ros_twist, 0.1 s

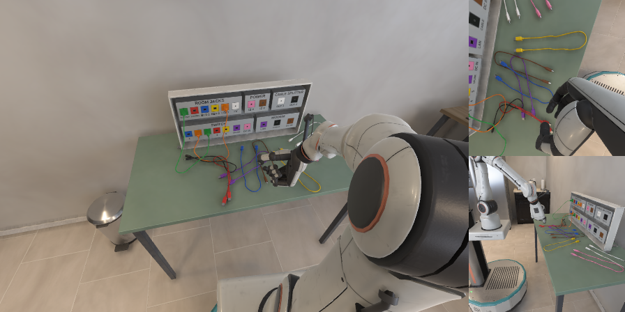R 525 -2 171, 34 84 -42, 8 -47 -88, 12, tips 25 43 155, 25 91 157, 8 61 105, -14 57 94, -30 55 85. Base. Camera 22 148 731, 71 -7 -70, -10 -100 0

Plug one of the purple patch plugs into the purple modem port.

twist: {linear: {x: 0.089, y: 0.059, z: -0.087}, angular: {x: -0.72, y: -0.14, z: 0.06}}
gripper: {position: 0.012}
thumb: {thumb_x: 0.000, thumb_y: 0.000, thumb_z: 0.000}
index: {index_x: 0.000, index_y: 0.000, index_z: 0.000}
middle: {middle_x: 0.000, middle_y: 0.000, middle_z: 0.000}
ring: {ring_x: 0.000, ring_y: 0.000, ring_z: 0.000}
little: {little_x: 0.000, little_y: 0.000, little_z: 0.000}
cmd_vel: {linear: {x: 0.000, y: 0.000}, angular: {z: 0.00}}
